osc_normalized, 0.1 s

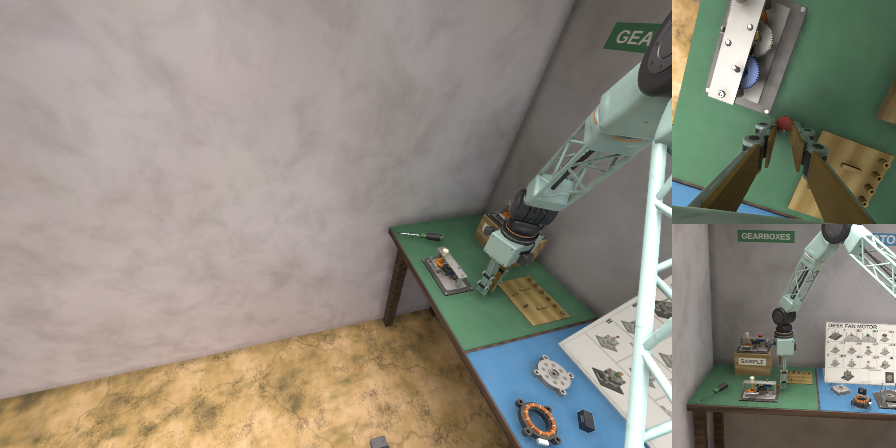R 815 108 852, 0 0 -100, 84 -54 0, 24. Camera 54 255 1598, 66 41 -63, 53 -85 0

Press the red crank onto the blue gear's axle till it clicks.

[-0.005, 0.056, 0.102, 0.002, -0.003, -0.052, 0.87]
